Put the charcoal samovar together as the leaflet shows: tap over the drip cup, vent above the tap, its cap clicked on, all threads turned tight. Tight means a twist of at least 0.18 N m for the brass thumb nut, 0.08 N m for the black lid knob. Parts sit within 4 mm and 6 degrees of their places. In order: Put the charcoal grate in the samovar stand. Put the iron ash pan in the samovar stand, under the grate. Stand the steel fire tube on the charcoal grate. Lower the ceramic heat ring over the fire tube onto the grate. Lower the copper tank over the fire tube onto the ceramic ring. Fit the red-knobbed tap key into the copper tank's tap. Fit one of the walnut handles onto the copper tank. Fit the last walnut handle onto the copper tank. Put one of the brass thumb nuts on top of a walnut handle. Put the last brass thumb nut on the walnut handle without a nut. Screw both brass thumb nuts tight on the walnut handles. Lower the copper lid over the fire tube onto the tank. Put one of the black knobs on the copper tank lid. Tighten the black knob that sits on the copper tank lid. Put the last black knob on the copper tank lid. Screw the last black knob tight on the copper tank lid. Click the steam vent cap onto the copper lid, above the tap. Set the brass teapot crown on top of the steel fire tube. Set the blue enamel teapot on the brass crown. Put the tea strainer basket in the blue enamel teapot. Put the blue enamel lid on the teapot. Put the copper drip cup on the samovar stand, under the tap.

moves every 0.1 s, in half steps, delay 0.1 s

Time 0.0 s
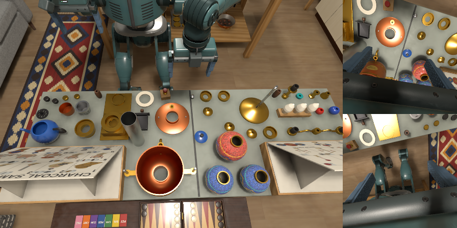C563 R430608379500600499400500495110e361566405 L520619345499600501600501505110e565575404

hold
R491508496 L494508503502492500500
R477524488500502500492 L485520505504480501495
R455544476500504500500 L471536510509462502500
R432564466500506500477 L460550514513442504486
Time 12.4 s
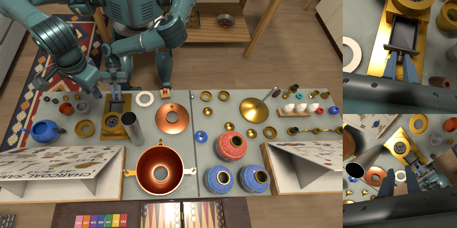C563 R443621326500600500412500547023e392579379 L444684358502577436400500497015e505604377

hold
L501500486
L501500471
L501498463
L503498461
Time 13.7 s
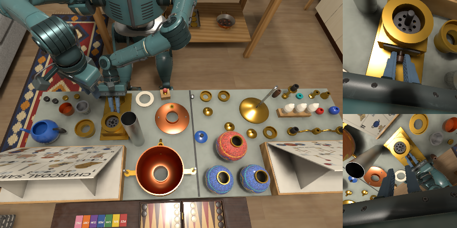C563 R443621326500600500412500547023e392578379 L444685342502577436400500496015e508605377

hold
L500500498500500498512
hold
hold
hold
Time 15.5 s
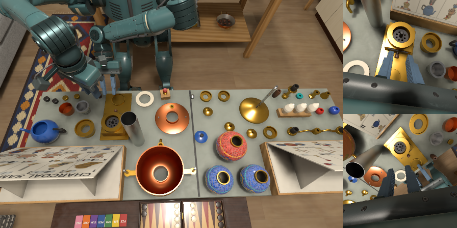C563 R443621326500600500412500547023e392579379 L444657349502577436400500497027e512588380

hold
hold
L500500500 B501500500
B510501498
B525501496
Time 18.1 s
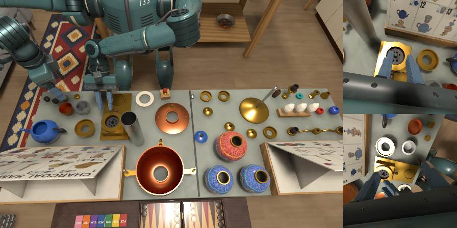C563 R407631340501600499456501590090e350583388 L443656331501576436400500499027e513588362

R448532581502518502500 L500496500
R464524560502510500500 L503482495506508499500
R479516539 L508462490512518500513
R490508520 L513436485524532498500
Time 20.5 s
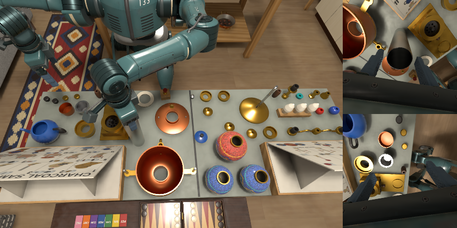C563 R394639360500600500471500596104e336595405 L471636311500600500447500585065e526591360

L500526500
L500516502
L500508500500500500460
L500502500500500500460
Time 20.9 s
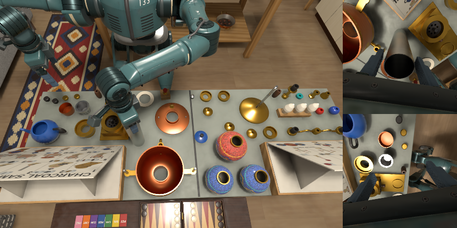C563 R394639360500600500471500596104e336595405 L471641311500600500447500585064e528594359

L500500500500500500460
L500500500500500500460
L500500500500500500490
L500500500500500500490
L500500500500500500490
hold
L500496500
L500484500
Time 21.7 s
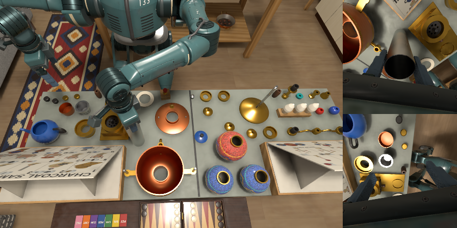C563 R394639360500600500471500596104e336595405 L471641311500600500447500585053e528594359

L504466501
L518446507
L532430516
L530412529
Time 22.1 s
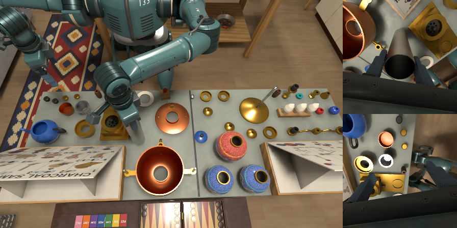C563 R394639360500600500471500596104e336595405 L473635312500600500447500585053e529592360

L513400538
L476406545e482442524
Re501494504 L439424544e453442523
L411462535e429466511
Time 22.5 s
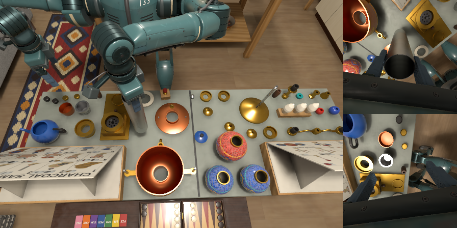C563 R395639360500600500471500596104e336595405 L475616319499600501447499585053e531581365

L397496526e417490503
L401524517
L416536510
L442532505
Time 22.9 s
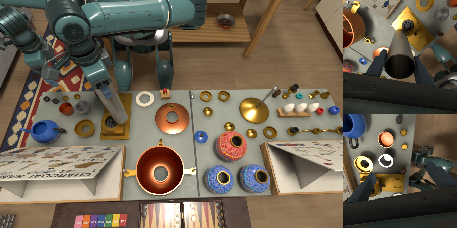C563 R394639360500600500471500596104e336594405 L454613325500600500447500585053e514577366

L466522504
L484512503
L492506501
hold
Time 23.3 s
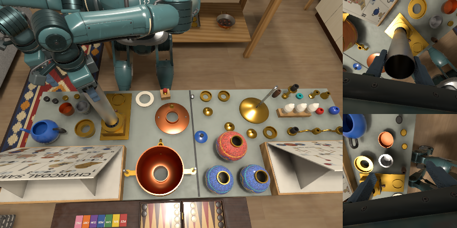C563 R394639360500600500471500596104e336594405 L445619326500600500447500585053e507580366

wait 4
L500496502
hold
hold
hold
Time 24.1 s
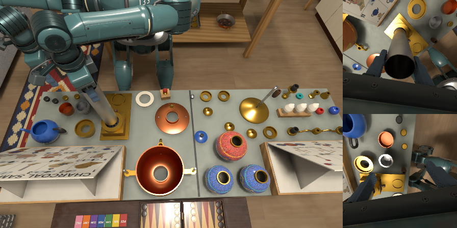C563 R394639360500600500471500596104e336594405 L445619327500600500447500585053e506581366

L498510500
L496522501500500498500
L498524500
L498522500
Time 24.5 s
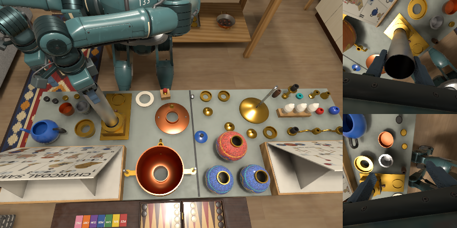C563 R394639360500600500471500596104e336594405 L444623326501600500447500585053e506582365

L500516500
L500508502
L500502502
hold
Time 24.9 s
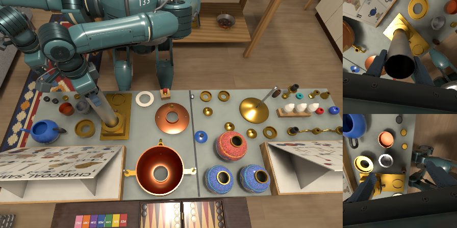C563 R394639360500600500471500596104e336594405 L444626327501600500447500585053e507583364

hold
L500496500
R502502500 L500498500500500500511
R516510501501500496500
R535522502502500491500
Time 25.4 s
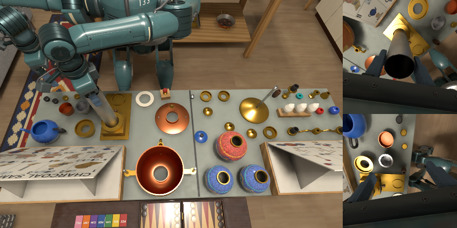C563 R395640360500600500471500596104e336594405 L444626327500600500447500585059e507583364

R560540503505500485500
R584552502508500476500 L500498500
R598560504510500468500e520500457 L500482500
R605562505511500463500 L500462500
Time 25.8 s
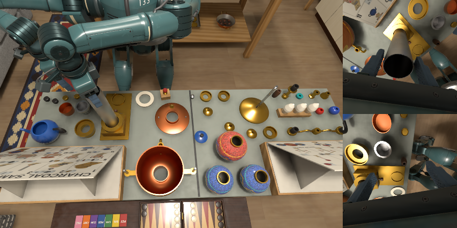C563 R407648360511599504471500596104e338594399 L444626327501600500447500585064e507583364

R607562504511500461500 L502446500
R607562504511502461500 L509444496500498500496
R606560502513502459500 L536456485500490500500
R606558502511500459500e530542445 L566474471500480500490
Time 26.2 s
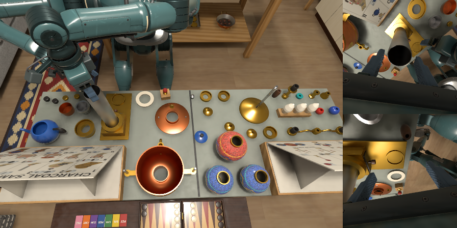C563 R431662361538592512471499596104e344598387 L445615326501600500446500584060e505579367

R606558500511500461500e540548442 L592496460500472500500
R604558503511502463500e546560442 L603516454500466500489
R596554502508502466500 L603540452500462500500
R584550500505500473500 L593556454500464500500
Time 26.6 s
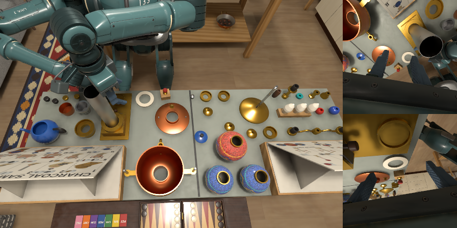C563 R454675361562576520471499596104e353608374 L463614318500600500431500572041e518578365

R561536499505500481500 L583562456500468500500
R538522499502502489500 L574560460500472500500
R520512500501502494500 L554546472498480500500
R510508500 L533528482498490500500
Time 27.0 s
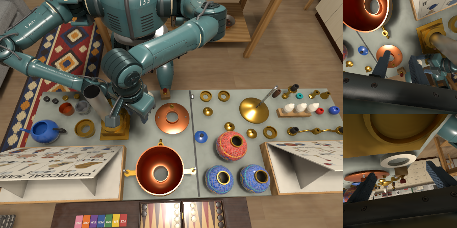C563 R468683361573565522471500596104e361620368 L482627309500600501415500552040e532585363

R504502499 L518514488500496500500
L509508494500498500500
L504504499500498500500
L502500500
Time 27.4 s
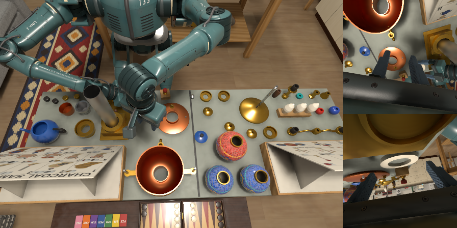C563 R469684361573564522471500596104e362621367 L487631306500600500412500548040e535587363

hold
hold
R513512504
R524522508
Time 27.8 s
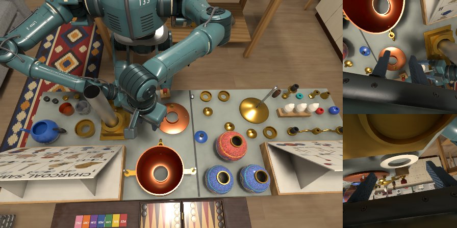C563 R469684361573564522471500596104e362621367 L488632306500600500412500547040e535587363

R526524509
R524520508
R517512505
R509508502500500500460
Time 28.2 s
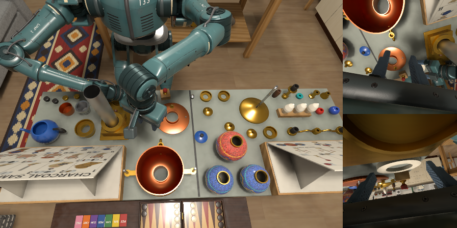C563 R475689363573564522471500596104e367624364 L488631306500600500412500547040e535587363

R502504502500500500460
R500500500500500500460
R500500500500500500460
R500500500500500500490
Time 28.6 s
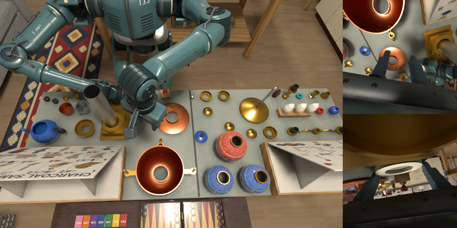C563 R476690364573564522471500596087e368624363 L488631306500600500412500547040e535587363

R500500500500500500490
R500500500500500500490
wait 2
R500498500
R500494500
R500476500e498478498
R498454500e494462499
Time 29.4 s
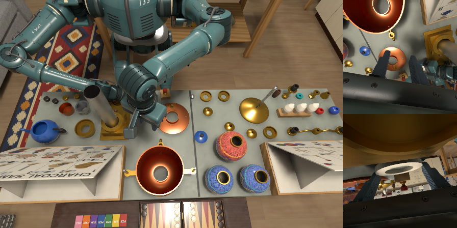C563 R476689364573564522471500596086e368624363 L488632306500600500412500547040e535587363

R494420499
R491392496
R485380495
R481378495
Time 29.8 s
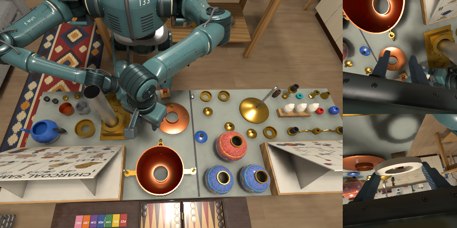C563 R474669363573564522472500596086e365613365 L488631306500600500412500547040e535587363

R478376494
R476376490e475448529
R473378485500498500500
R471380477
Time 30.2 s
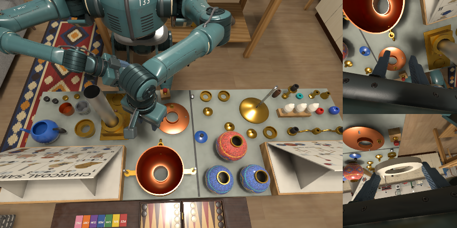C563 R469642361573564522471500596086e358601371 L488632306500600500412500547040e535587363

R465384466
R460392453e493472516
R455410433e501480506
R449434414e509488496
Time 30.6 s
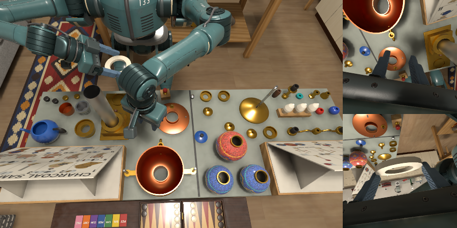C563 R460617352573564522471500596086e355594375 L488631306500600500412500547040e535587363

R445464401e516498487
R447486400e519504482
R461502422
R476510448
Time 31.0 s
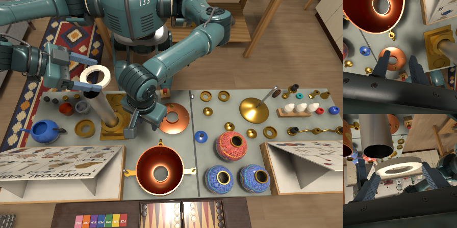C563 R448609333573564523471500596086e358593373 L488632306500600500412500547040e535587363

R488510468
R493508483
R497504493
hold
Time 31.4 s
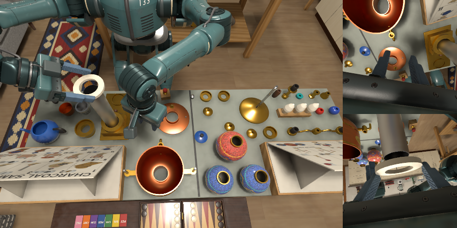C563 R445611327573564523471500596086e360594371 L488631306500600500412500547040e535587363

hold
hold
R500514502
R500528502
R500528500
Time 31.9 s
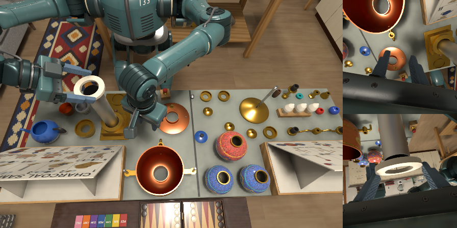C563 R445613327573564523471500596086e360595371 L488631306500600500412500547040e535587363

R500522500
R500514500
R500508500
R500504500
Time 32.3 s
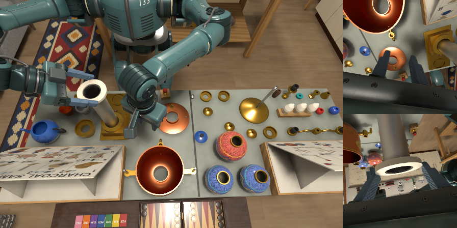C563 R445617327573564523471500596086e359597371 L488631306500600500412500547040e535587363

hold
hold
R500518500500500498500
R500538500
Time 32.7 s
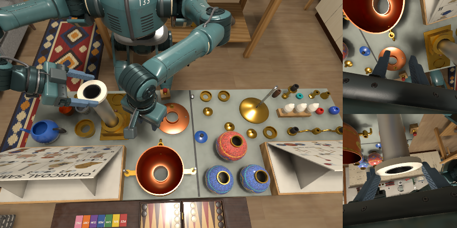C563 R445618327573564522471500596086e359597371 L488631306500600500412500547040e535587363

R500560500
R500574498e494524499
R500582500
R500582500
